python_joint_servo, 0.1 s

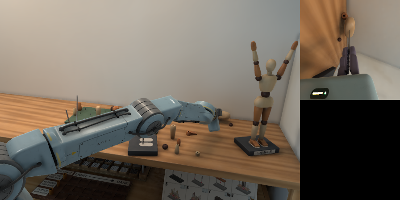R joints 40 81 20 30 55 11 -18, 817 -485 88, 88 -32 -35, 43 25 87, 3. Torso joints 468. Camera -297 -430 541, 91 22 -34, 24 -97 2
arm.servo_j([0.705, 1.414, 0.352, 0.521, 0.967, 0.193, -0.312])
arm.gripper.move(0.003)
torso.move(0.468)

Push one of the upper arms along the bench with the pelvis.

arm.servo_j([0.699, 1.429, 0.296, 0.486, 0.962, 0.233, -0.247])
arm.gripper.move(0.000)
